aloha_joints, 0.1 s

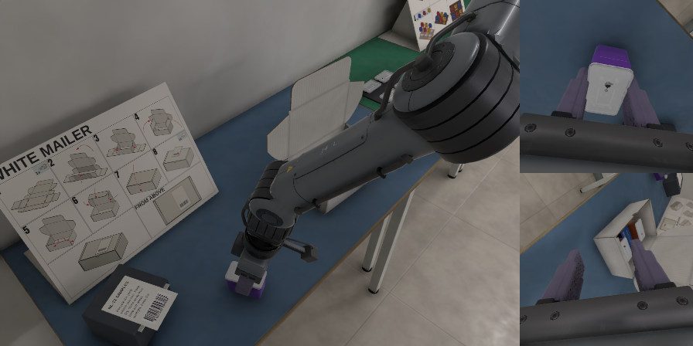R joints -25 41 -104 103 66 3 104, -43 -60 971, 60 54 -59, 55 25 79, 60. L joints 50 54 -103 78 -26 -14 92, 423 385 852, 22 -6 -97, 27 96 0, 43. Torso joints 658. Base. Camera 372 843 1563, 4 -73 -68, -100 -6 0
[0.865, 0.942, -1.804, 1.356, -0.455, -0.241, 1.604, 0.45, -0.444, 0.708, -1.808, 1.798, 1.144, 0.053, 1.815, 0.63, 0.658, 0.000, 0.000, 0.000]

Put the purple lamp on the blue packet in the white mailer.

[0.948, 1.040, -1.817, 1.516, -0.526, -0.281, 1.643, 0.41, -0.444, 0.708, -1.808, 1.797, 1.144, 0.053, 1.816, 0.63, 0.658, 0.000, 0.000, 0.000]
